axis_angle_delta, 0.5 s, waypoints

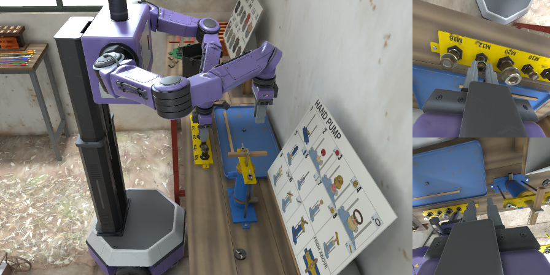R 525 -242 273, 1 0 -100, 9 -100 0, 26. L 345 -85 62, -1 1 -100, -14 99 1, 18. Base. Camera 339 -1198 931, 1 79 -62, 100 0 2

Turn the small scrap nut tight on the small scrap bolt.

right position: 0.0 0.0 0.0
left position: 0.1 0.1 0.0; rotation: 0.00 0.00 -1.00 75.6; gripper: 0.0
base: 0.0 0.0 0.0
